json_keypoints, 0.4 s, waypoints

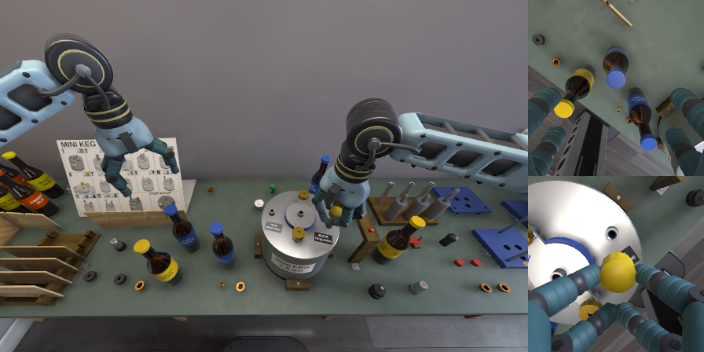R 372 -154 1005, 0 0 -100, -76 -65 0, 21, tips 18 -17 130, 19 20 131, -19 5 130, -19 -5 130. L 433 259 1072, 0 0 -100, 66 -75 0, 86, tips 19 51 131, 19 -51 131, -19 -51 131, -19 51 131. Base. Head 0 45. Camera 135 1 1369, 70 0 -71, 0 -100 0
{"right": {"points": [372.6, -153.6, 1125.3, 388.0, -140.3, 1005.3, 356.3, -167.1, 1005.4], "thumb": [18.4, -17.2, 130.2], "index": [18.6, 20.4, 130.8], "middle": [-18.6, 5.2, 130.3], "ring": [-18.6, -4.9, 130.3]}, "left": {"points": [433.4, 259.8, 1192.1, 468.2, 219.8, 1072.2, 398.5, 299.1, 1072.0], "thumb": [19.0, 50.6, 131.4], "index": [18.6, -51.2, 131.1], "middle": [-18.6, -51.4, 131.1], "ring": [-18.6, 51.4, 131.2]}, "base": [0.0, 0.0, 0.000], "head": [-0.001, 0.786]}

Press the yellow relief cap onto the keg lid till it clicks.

{"right": {"points": [395.8, -119.7, 1116.3, 406.2, -113.9, 996.1, 381.8, -125.1, 996.5], "thumb": [18.4, -1.1, 124.0], "index": [18.6, -5.3, 120.0], "middle": [-18.6, -16.6, 116.6], "ring": [-18.6, 16.5, 116.6]}, "left": {"points": [432.8, 259.2, 1192.5, 467.7, 219.3, 1072.6, 398.0, 298.5, 1072.4], "thumb": [19.0, 52.2, 130.6], "index": [18.6, -50.9, 131.1], "middle": [-18.6, -50.0, 130.9], "ring": [-18.6, 50.7, 131.1]}, "base": [0.1, 0.1, 0.000]}
